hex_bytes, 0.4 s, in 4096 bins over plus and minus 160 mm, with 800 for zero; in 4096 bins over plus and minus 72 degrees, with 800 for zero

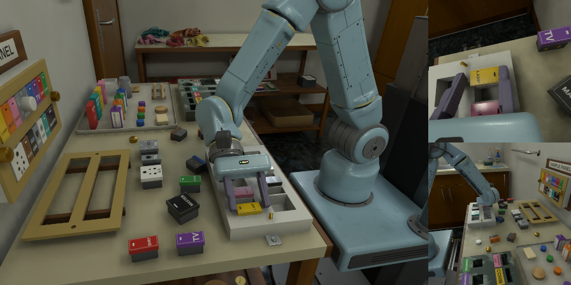R 46 344 396, 16 52 -84, -98 1 -18, 51. Camera 388, 1 48 87, 100 -2 0

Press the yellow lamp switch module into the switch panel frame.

8A281279B80B7F37F94C2
